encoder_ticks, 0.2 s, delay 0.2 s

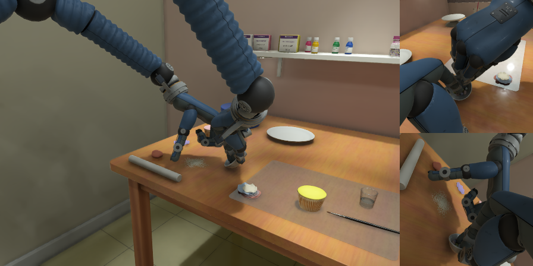R joints 125 -11 -17 95 -66 49 14, 817 -215 62, 45 -5 -89, 41 90 16, 0, tips 27 64 198, 31 86 200, 11 73 101, -19 69 90. L joints 110 -11 11 55 47 -45 -57, 778 -110 47, -34 -26 -91, -67 74 4, 111, tips 26 18 196, 27 -167 197, 11 -70 120, -18 -65 107. Torso joints 152. Camera 88 -616 421, 75 57 -33, 61 -80 1
3465,1928,1851,3128,1295,2610,2211,0,27,64,198,31,86,200,11,73,101,-19,69,90,3295,1919,2170,2671,2577,1538,1394,111,26,18,196,27,-167,197,11,-70,120,-18,-65,107,152

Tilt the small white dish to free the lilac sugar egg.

3465,1928,1852,3129,1297,2610,2209,0,31,80,193,33,69,194,11,73,101,-19,69,90,3299,1926,2178,2688,2581,1549,1381,111,26,18,196,27,-166,198,11,-70,120,-18,-65,107,152
